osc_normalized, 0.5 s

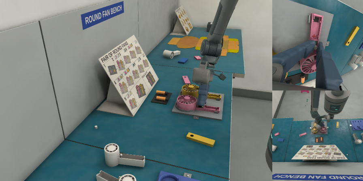R 453 -144 42, -3 42 -91, 1 91 42, 9. Base. Camera 260 798 594, 43 -77 -46, -88 -47 -3

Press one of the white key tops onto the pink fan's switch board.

[-0.002, 0.002, -0.043, 0.000, 0.000, 0.000, 0.81, 0.000, 0.000, 0.000]
